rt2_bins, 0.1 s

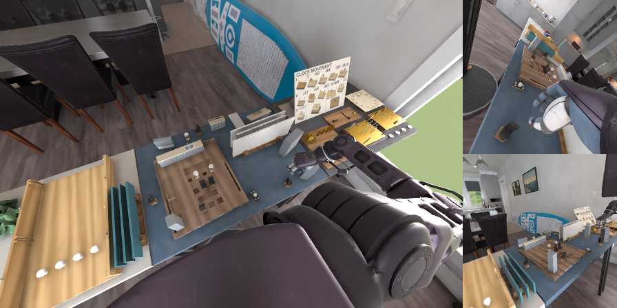R 254 -396 157, 3 6 -100, 40 91 7, 17, tips 13 24 104, 20 54 105, 6 54 105, -9 34 55, -18 32 50. Base. Head -25 58. Camera 112 -33 747, 48 -22 -85, -42 -91 0

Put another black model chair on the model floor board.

0 128 128 113 128 128 127 201 128 128 128 128 128 128 128 128 128 128 128 128 128 128 128 128 128 128 128 128
